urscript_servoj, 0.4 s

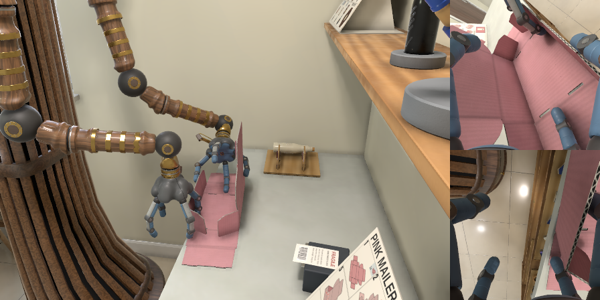R joints -9 -9 -8 92 -1 -83 56, 439 -123 786, 0 0 -100, 78 -63 0, 139, tips 0 -79 179, 84 3 179, 0 79 179, -80 0 179. L joints -37 12 70 61 48 -96 -41, 549 107 851, 13 -91 -40, -98 -7 -17, 170, tips 0 95 179, 94 0 179, 0 -94 179, -83 -1 180. Torso joints 630. Base. Camera 803 -1080 1490, -18 90 -40, 98 19 -2
servoj([-0.1540, -0.1571, -0.1372, 1.6064, -0.0253, -1.4469, 0.9705]) # right
rq_move(74) # right
set_thumb([0.000, -0.079, 0.179]) # right
set_index([0.084, 0.003, 0.179]) # right
set_middle([0.000, 0.079, 0.179]) # right
set_ring([-0.080, 0.000, 0.179]) # right
servoj([-0.6424, 0.2087, 1.2142, 1.0589, 0.8442, -1.6747, -0.7170]) # left
rq_move(33) # left
set_thumb([0.000, 0.095, 0.179]) # left
set_index([0.094, 0.000, 0.179]) # left
set_middle([0.000, -0.094, 0.179]) # left
set_ring([-0.083, -0.001, 0.180]) # left
set_torso([0.630])
set_base([0.000, 0.000, 0.0000])

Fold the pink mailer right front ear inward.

servoj([-0.1524, -0.1494, -0.1367, 1.6554, -0.0225, -1.5069, 0.9633]) # right
set_index([0.076, -0.002, 0.178]) # right
servoj([-0.6107, 0.2216, 1.2118, 1.0233, 0.8209, -1.6703, -0.7403]) # left
rq_move(51) # left
set_thumb([0.000, 0.094, 0.179]) # left
set_middle([0.000, -0.092, 0.179]) # left
set_ring([-0.140, 0.001, 0.159]) # left
set_torso([0.629])
set_base([0.000, 0.000, 0.0002])
